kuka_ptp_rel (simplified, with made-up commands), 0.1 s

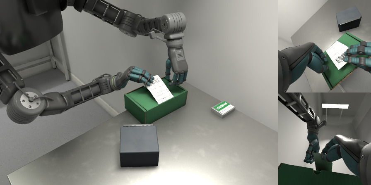R joints 48 11 -94 86 -71 -88 121, 556 80 120, 97 18 -14, 17 -22 96, 0, tips 16 43 124, 22 53 126, 4 54 126, -12 51 121. L joints 59 22 -43 78 53 -92 2, 622 128 113, -26 14 -96, -78 55 29, 15, tips 15 -32 124, 21 -62 126, 4 -62 125, -12 -61 122. Torso joints 334. Camera 882 -613 630, -38 70 -60, 88 48 0

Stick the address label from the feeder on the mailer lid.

R: PTP_REL {A1 -0.49, A2 -0.12, A3 -0.24, A4 -0.50, A5 -0.45, A6 -0.22, A7 0.43}
L: PTP_REL {A1 0.47, A2 -1.22, A3 -0.47, A4 -1.02, A5 -0.45, A6 0.26, A7 0.40}
L: GRIP(13.4)
